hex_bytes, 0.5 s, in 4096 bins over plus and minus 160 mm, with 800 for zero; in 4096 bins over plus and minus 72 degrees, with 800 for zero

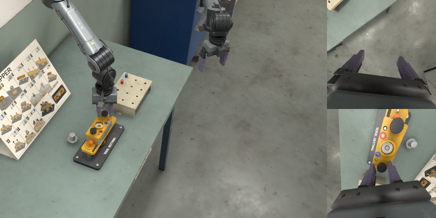R -126 1314 1239, 0 100 0, -99 0 -12, 34. L 298 1168 1405, 0 100 0, 88 0 47, 94. Base. Camera 1461, 6 72 70, 100 -8 0

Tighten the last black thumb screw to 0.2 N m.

8037FD8037FF800196A26800800800800800800000800800800
